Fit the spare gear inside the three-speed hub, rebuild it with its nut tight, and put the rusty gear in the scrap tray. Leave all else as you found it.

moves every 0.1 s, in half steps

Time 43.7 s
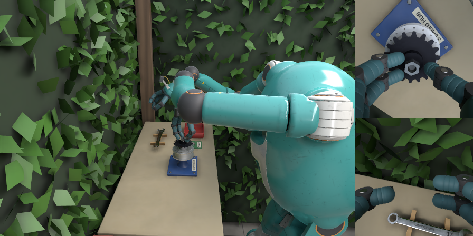C523 R469617561422560484480500598040t500471630i512528630m488528630e576621590 L505629510499600500566500425023t500521645i512481646m488481646e511570435

Lt500495500m500504500
Li500505500
Lt500495500i500505500m500504500
Lt500495500i500505500m500504500
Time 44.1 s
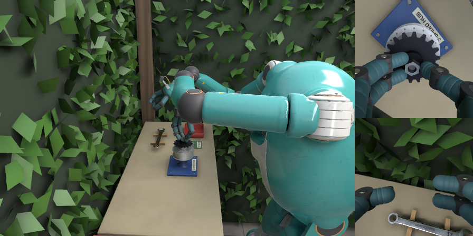C523 R469617561422560484480500598040t500471630i512528630m488528630e576621590 L505629510499600500566500425014t500516645i512486646m488484646e511570435

Lt500495500i500505500m500504500
Lt500501500i500505500m500501500
Lt500501500i500505500m500499500
Li500506500
Li500507499
Lt500496498i500504498m500503499
Lt500491496i500507496m500507498
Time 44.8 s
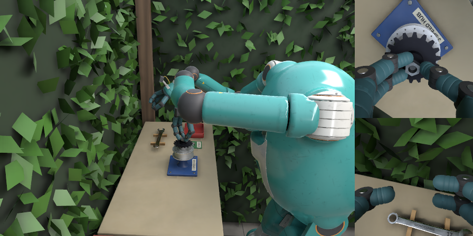C523 R469617561422560484480500598040t500471630i512528630m488528630e576621590 L505629510499600500566500425009t500515645i512491647m488486646e511570435

Lt500486494i500510494m500510496
Lt500489496i500509496m500508498
L500500500500492500500t500492497i500507497m500506498
L500500500500450500500
L500500500500408500500
